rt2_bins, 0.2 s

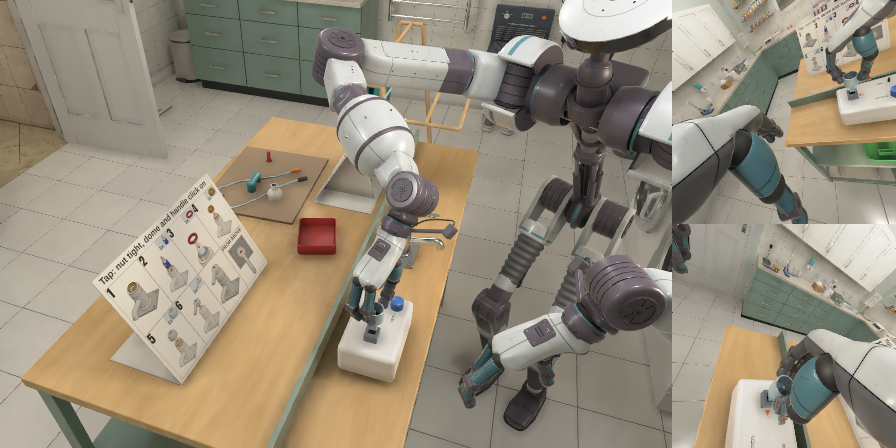R 744 -75 173, 2 2 -100, 100 -1 2, 30, tips 21 33 153, 34 84 155, 9 84 154. L 753 229 232, 0 0 -100, -83 56 0, 119, tips 22 14 152, 30 -130 154, 6 -130 154. Base. Camera 1320 396 985, -55 -56 -62, -72 70 0

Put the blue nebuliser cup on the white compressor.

0 130 130 126 115 132 123 222 128 128 128 128 128 128 128 128 128 128 128 128 128 128 128 0 128 128 128 128 128 128 128 128 128 128 128 128
